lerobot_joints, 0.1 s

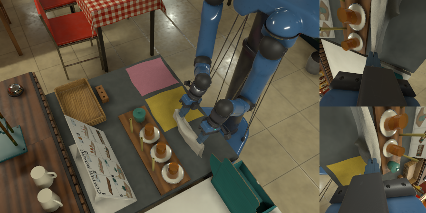R joints -52 21 106 -19 -111 -47, 435 132 959, 39 0 -92, 92 0 39, 2. L joints 18 -1 136 7 -112 -104, 436 301 959, 39 0 -92, -92 0 -39, 2. Torso joints 668. Base. Camera 949 785 2130, -30 -51 -81, -88 47 3
{"right_j1.pos": -52.4, "right_j2.pos": 20.6, "right_j3.pos": 105.9, "right_j4.pos": -19.4, "right_j5.pos": -110.8, "right_j6.pos": -47.2, "right_grip.pos": 2, "left_j1.pos": 17.5, "left_j2.pos": -1.2, "left_j3.pos": 135.7, "left_j4.pos": 7.0, "left_j5.pos": -112.3, "left_j6.pos": -103.6, "left_grip.pos": 2, "t1.pos": 668.2, "forward.pos": 0.0, "left.pos": 0.0, "turn_left.pos": 0.0}

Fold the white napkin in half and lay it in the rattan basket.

{"right_j1.pos": -51.9, "right_j2.pos": 20.1, "right_j3.pos": 107.5, "right_j4.pos": -19.9, "right_j5.pos": -110.9, "right_j6.pos": -48.1, "right_grip.pos": 3, "left_j1.pos": 16.8, "left_j2.pos": -1.0, "left_j3.pos": 136.4, "left_j4.pos": 7.4, "left_j5.pos": -112.2, "left_j6.pos": -102.5, "left_grip.pos": 0, "t1.pos": 668.2, "forward.pos": -0.1, "left.pos": 0.0, "turn_left.pos": 0.0}
